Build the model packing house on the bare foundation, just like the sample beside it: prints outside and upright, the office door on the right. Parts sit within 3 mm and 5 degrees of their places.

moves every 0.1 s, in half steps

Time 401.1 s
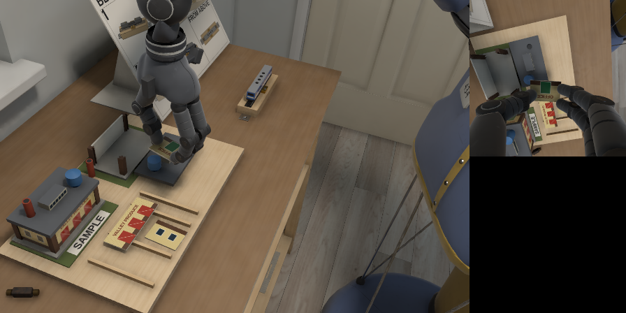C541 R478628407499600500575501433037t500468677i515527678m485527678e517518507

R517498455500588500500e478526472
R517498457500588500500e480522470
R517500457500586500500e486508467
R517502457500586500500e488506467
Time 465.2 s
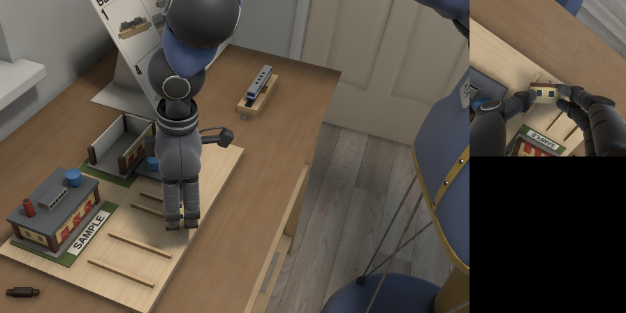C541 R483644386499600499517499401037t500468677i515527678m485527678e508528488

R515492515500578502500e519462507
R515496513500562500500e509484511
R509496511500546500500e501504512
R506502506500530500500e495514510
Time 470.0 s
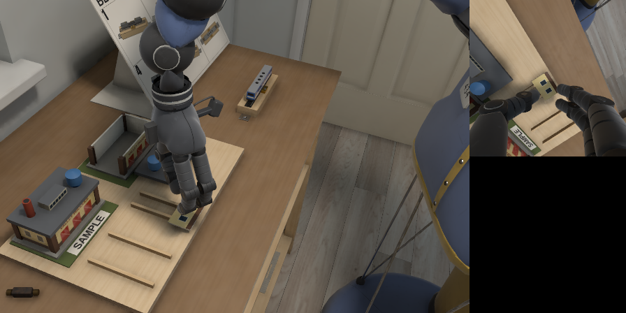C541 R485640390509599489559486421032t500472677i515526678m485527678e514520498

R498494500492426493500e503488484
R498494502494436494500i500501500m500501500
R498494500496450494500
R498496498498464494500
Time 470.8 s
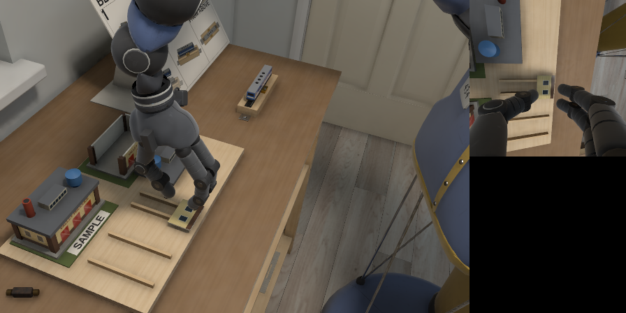C541 R484640391520598492590479463034t500471677i515528678m485528678e515516491

R502504498
hold
R502500498
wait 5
R502500498
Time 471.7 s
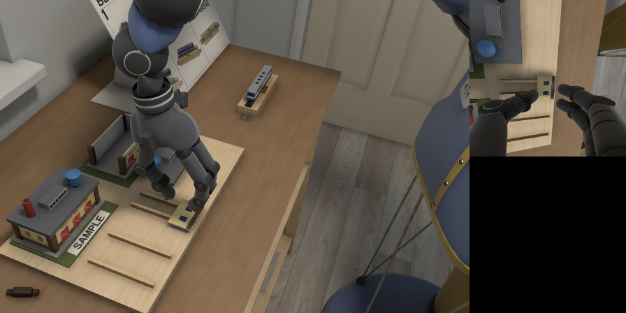C541 R484641391520598492590479463034t500471677i515528678m485528678e514517491

hold
hold
hold
R502512496
R504528496500498502500e490514497
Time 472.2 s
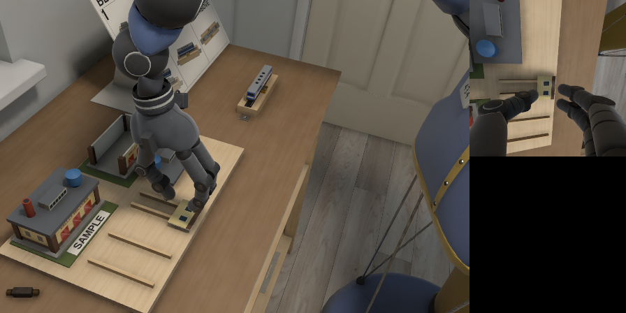C541 R484642391520598492590479463034t500471677i515528678m485528678e514518491

R504536496e490516499
R504530496
R506522496
R508514495
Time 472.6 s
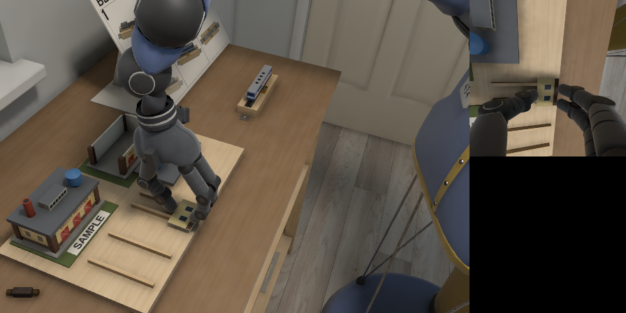C541 R485649390519598492591479463034t500471677i515528678m485528678e512521490

R508508497500500506500
R506502498501500510500
R504500498503500510500t500499500
R502500496505500510500
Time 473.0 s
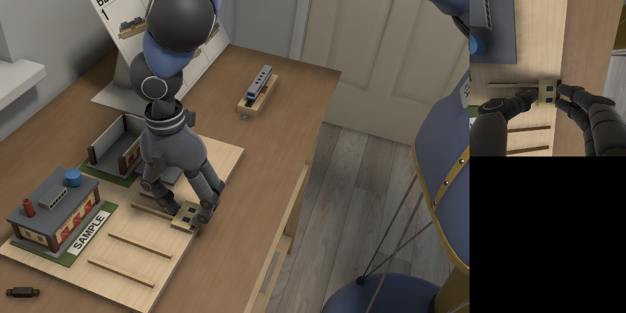C541 R486650390514599493592484463035t500471677i515528678m485528678e512520490

R502500496505500510500
R502500498505500510500
R502502500505500510500
R504502498503500510500
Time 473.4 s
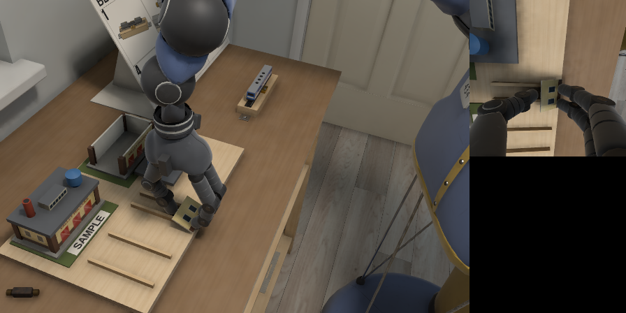C541 R486651390507600497593493463035t500470677i515528678m485528678e513518487

R504500496503500510500
R504500498503500510500
R502500498
R502498498502500502500
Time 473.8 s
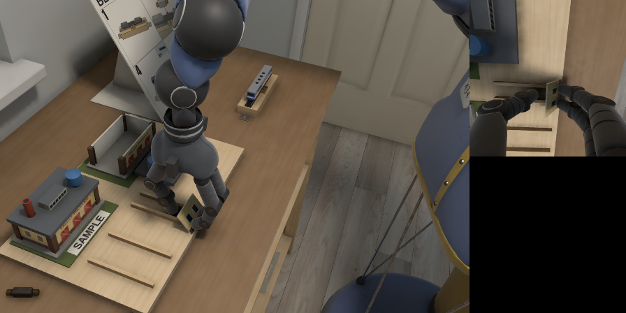C541 R486651390501600498593499463035t500470677i515528678m485528678e514516486

R500498498
hold
hold
hold
Rt500506500
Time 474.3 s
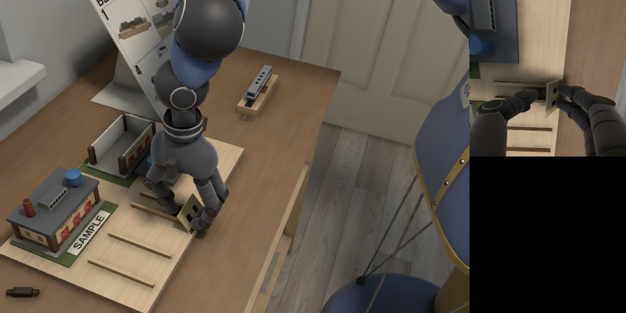C541 R486651390501600499593499463036t500470677i515528678m485528678e514516485

hold
hold
Rt500506500
Rt500506500
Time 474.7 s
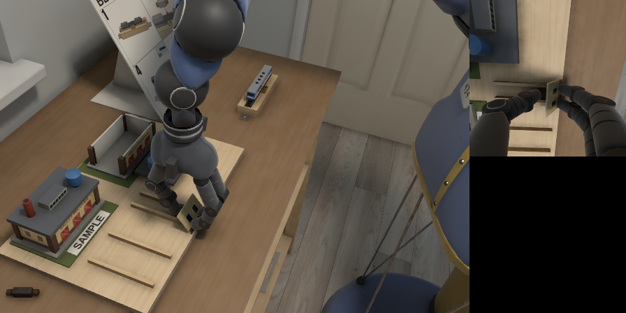C541 R486651390501600499593499463030t500476677i515528678m485528678e514516485

hold
Rt500506500
Rt500505500
Rt500505500
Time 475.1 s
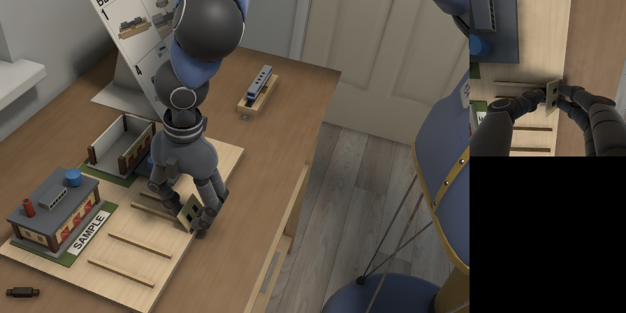C541 R486651390501600499593499463023t500483677i515528678m485528678e514516485

Rt500506500
Rt500506500
Rt500503500i500499500m500499500
Rt500502498i500497499m500497499
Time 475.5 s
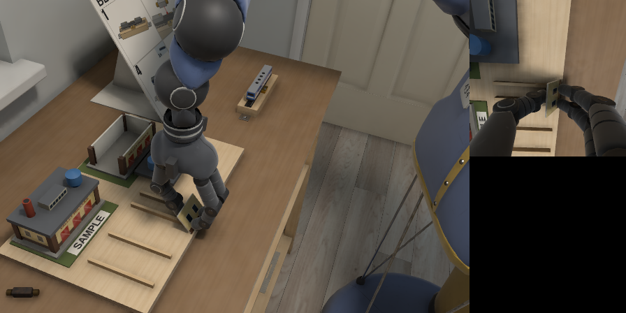C541 R486651390501600499593499463016t500490677i515528678m485528678e514516485

Rt500502498i500495499m500495499
Rt500503498i500494499m500494499
hold
hold
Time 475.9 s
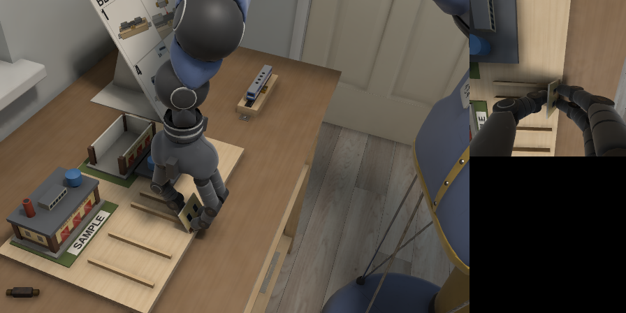C541 R486651390501600499593499463012t500492675i515526678m485526678e514516485

hold
hold
hold
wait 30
R502498498
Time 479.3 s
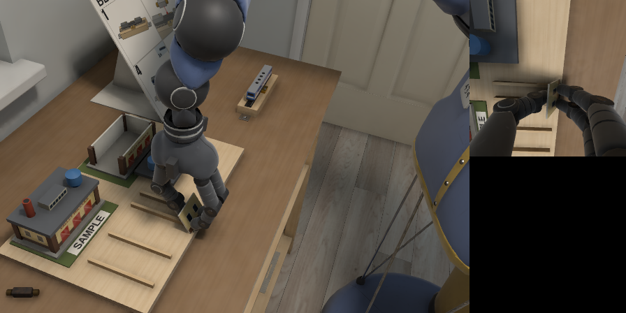C541 R486651390501600499593499463010t500493675i515526678m485526678e514516485

R504496498500500500500
R506496496t500501500
R506496496i500497499m500497499
R508494495
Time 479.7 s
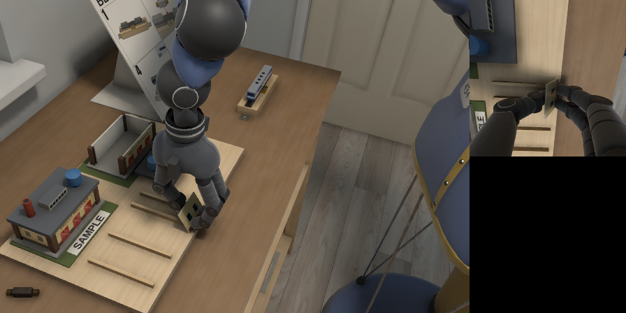C541 R487651390501600499593499463007t500494675i515523677m485523677e514516485

R508494495t500502499i500498499m500498499
R508494495t500503499i500497499m500498499
R508492497502500502500t500498502i500498501m500498501
R508492497502500504500
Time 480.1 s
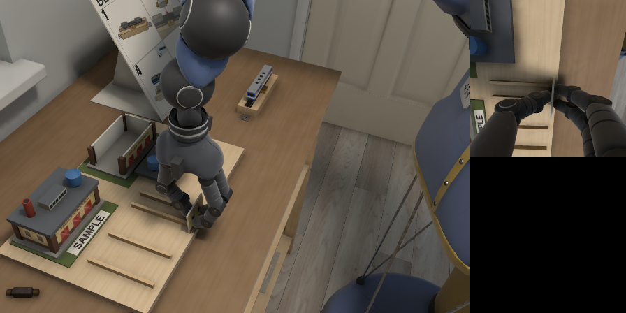C541 R488650389500600499593499463003t500495674i515521677m485521677e514515485

R508492495i500498501m500498501e505490492
R508494497502500502500i500496501m500496501e503492492
Ri500496500m500496500
Ri500495500m500496500
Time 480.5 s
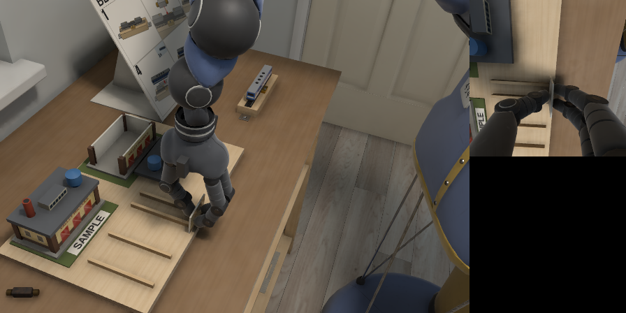C541 R489649389498600500593501463004t500492676i515518678m485519678e515513483

R500498498i500495500m500495500
Ri500495500m500495500
R502498498i500499500m500499500
Rt500505498i500498499m500498499
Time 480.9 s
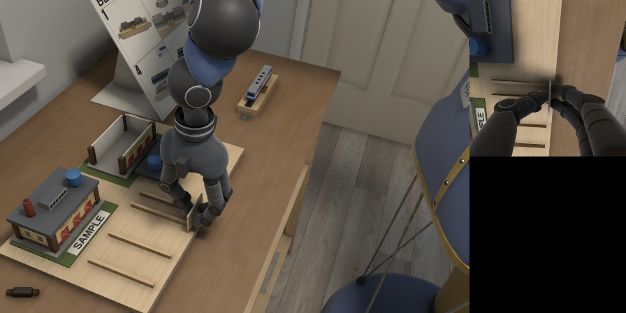C541 R489649389499600500593501463001t500491677i515514679m485515679e515513483

Rt500510495i500495497m500495497
Rt500513494i500492496m500492496
Rt500511495
Ri500491497
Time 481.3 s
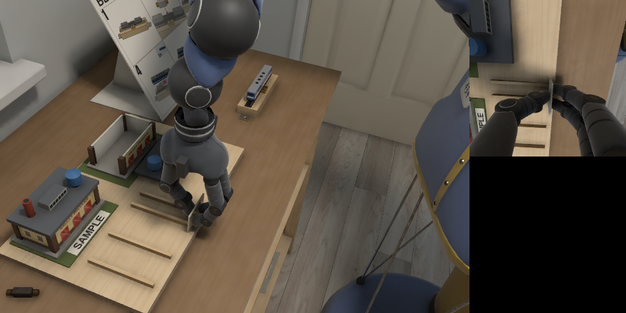C541 R489649389499600500593501463000t500494676i515514678m485514677e515513483

hold
R502494498t500513494i500489496m500490496
R502480498t500516492i500486495m500487495
R496466504500508500500t500517491i500486494
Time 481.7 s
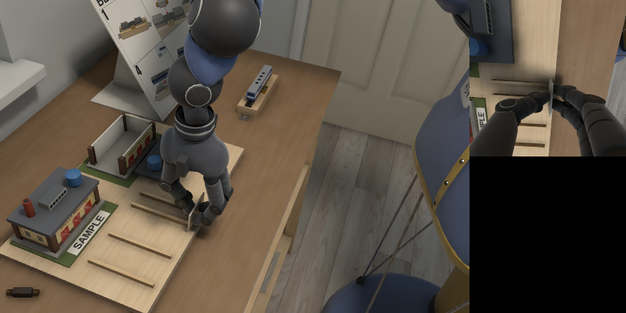C541 R489648389498600500593501463000t500494676i515514678m485514677e516512484

R475462518498530500500m500486495
R451466536496554500500i500486494
R434472549496572500500e500516558
R428474553496580502500e500518556
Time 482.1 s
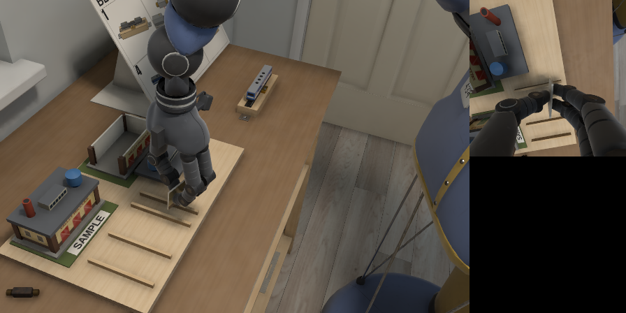C541 R480641396498600498574500433000t500494676i515514678m485514678e517513493

R426474553496584504500e500522556
R426474553496584504500e500522552
R426474555496584504500e501522546
R428474553498582506500e499520538
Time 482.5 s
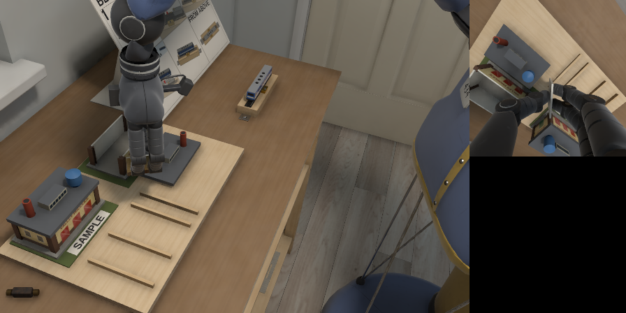C541 R464636408495600495522496402000t500494676i515514678m485514678e517517504

R432476549498578506500e498518528
R439476544500570506500e497514518
R451484534500556504500e495512510
R466492524500540504500
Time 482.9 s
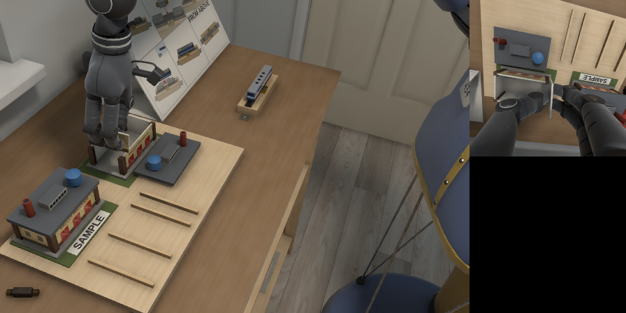C541 R452632417491599497475495403000t500494676i515514678m485514678e517520509

R481502513502522504500
R494508506502510502500
R500510500
R500506498
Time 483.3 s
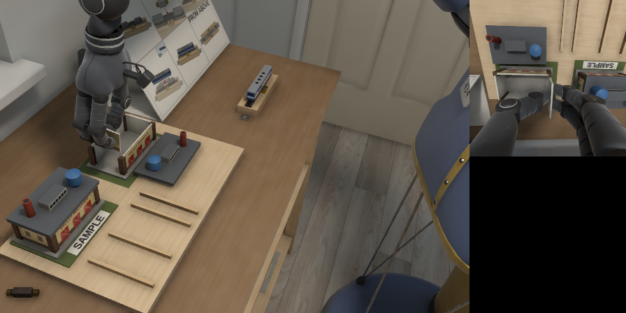C541 R448633420489599498461494408000t500494676i515514678m485514678e516521509

R502502498
R502500498
R502500498
hold
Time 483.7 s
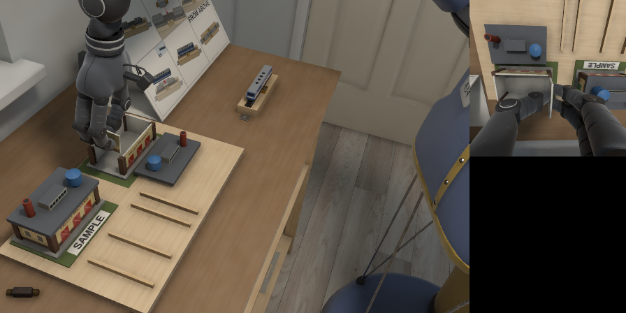C541 R447634420489599498461494408000t500494676i515514678m485514678e516522509

hold
hold
R498504498498502502500
R496512498496502502500
R498512498
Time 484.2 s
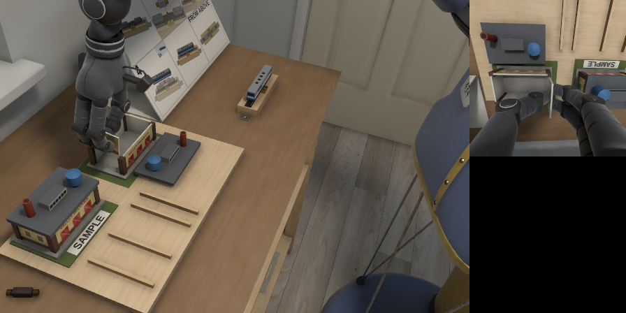C541 R447635420488599497460493409000t500494676i515514678m485514678e515523510

R500506498
R502502496
hold
R502500500500498502500
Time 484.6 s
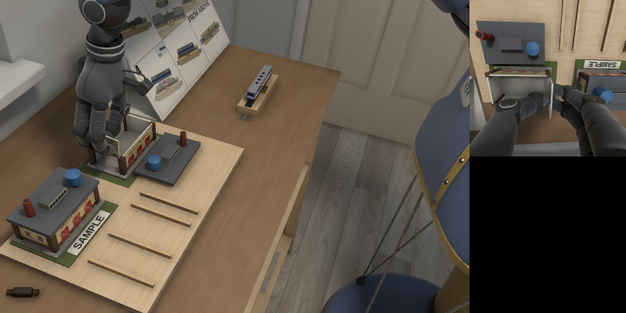C541 R447637419488599497460492409000t500494676i515514678m485514678e515524511

R502500502500496502500
R504500500500496502500
R504500500500496500500
R502500498500500496500
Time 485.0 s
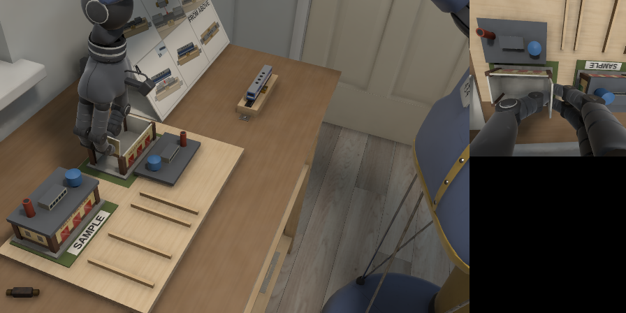C541 R447637420488599496463492408000t500494676i515514678m485514678e515524512

R500500498498502494500
R500500496498502494500
R500500498496502494500
R500500498498498494500
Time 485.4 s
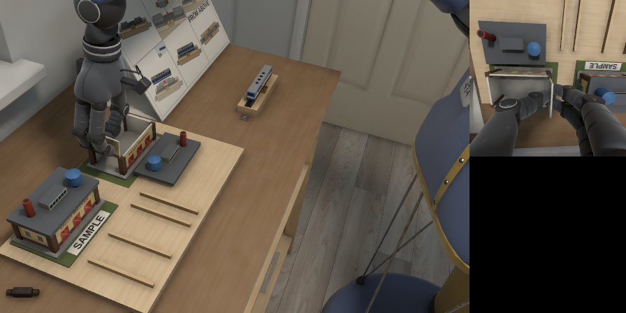C541 R447638420492600495461492408000t500494676i515514678m485514678e514526511

R500500498498496496500
R500498496500494498500
R500498496
R500498498498500498500
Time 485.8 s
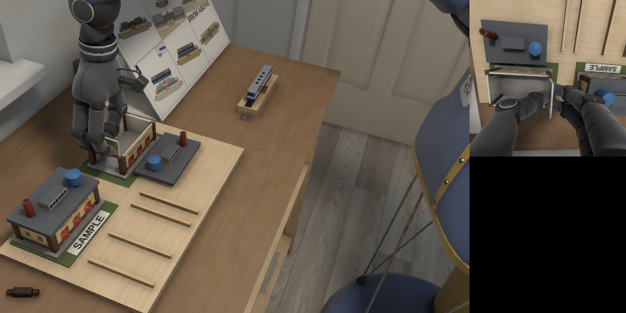C541 R446638420494600494464492407000t500494676i515514678m485514678e514526511

R500500500498504496500
R500500500498504496500
R502500498
hold
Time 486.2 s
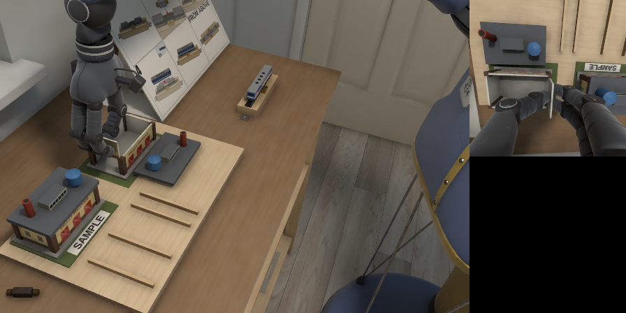C541 R446639420497600493462492408000t500494676i515514678m485514678e513527511

hold
Rt500516492i500485494m500486494
hold
R500498498
R502506498498500500500
R502514498496500502500e499514512
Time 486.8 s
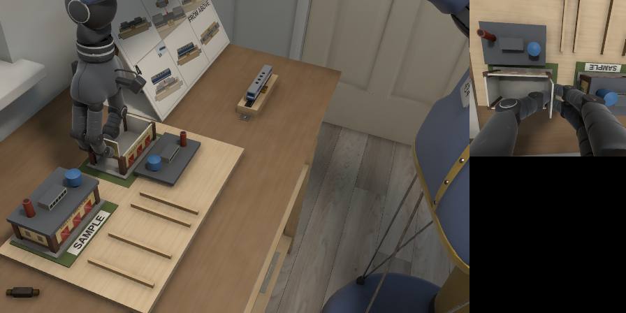C541 R446640420497600492462491408000t500494676i515514678m485514678e513528512

R502522500e497516510
R502526498e494518504
R502526496
R502524496
